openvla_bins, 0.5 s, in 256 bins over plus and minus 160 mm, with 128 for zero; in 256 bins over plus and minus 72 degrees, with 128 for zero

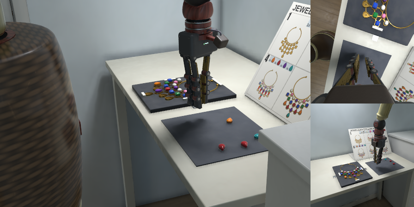R 115 -15 1033, 6 91 40, 79 -29 54, 21. Camera 1246, -6 -92 -39

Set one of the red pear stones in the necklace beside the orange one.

181 166 46 131 182 152 40
